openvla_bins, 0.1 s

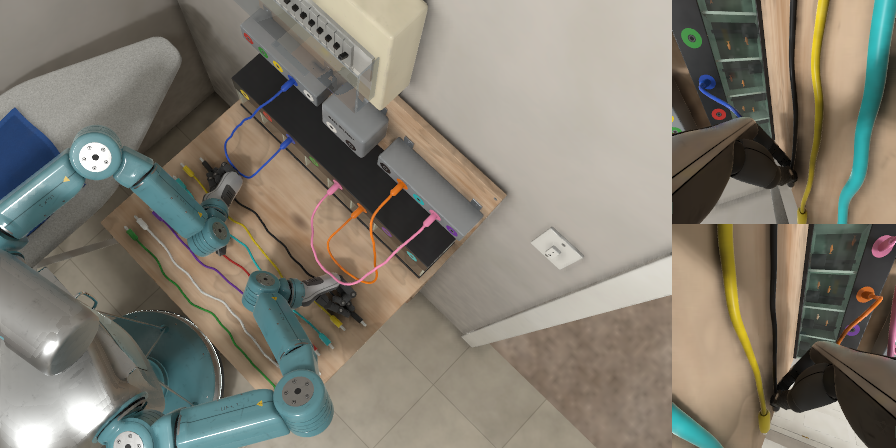R 26 190 1469, 59 66 47, 69 -71 13, 0, tips 14 39 126, 16 55 126, 6 44 72. L -287 -117 1544, -53 -43 74, -72 68 -12, 0, tips 14 -40 125, 16 -56 127, 7 -44 72. Base. Camera 1486, 0 -24 -97

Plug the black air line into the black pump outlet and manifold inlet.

121 131 118 128 128 126 0 128 128 128 128 127 127 128 128 128 122 133 118 128 129 132 0 128 128 128 128 128 128 128 128 128 128 128 128
